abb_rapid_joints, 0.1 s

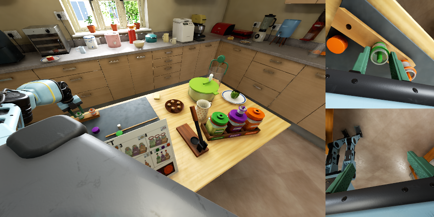R joints 17 103 9 116 -67 107 -151, 285 -460 351, -23 0 -97, 0 -100 0, 110. L joints 77 76 -92 39 -72 68 -143, 322 780 76, 1 1 -100, 98 -22 0, 40. Torso joints 494. Base. Head 26 44. Camera 119 36 622, 65 32 -70, 44 -90 0
T_ROB_R: MoveAbsJ [17.1,103.0,8.6,116.2,-66.6,106.8,-151.3], vmax, fine, tool0;
T_ROB_R: g_MoveTo 110.0;
T_ROB_L: MoveAbsJ [77.5,76.4,-92.1,39.0,-71.9,68.1,-143.3], vmax, fine, tool0;
T_ROB_L: g_MoveTo 40.3;
Set_torso [493.9];
Set_base [0.0,0.0,0.0];
Set_head [26.1,44.1];

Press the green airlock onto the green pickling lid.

T_ROB_L: g_MoveTo 28.8;
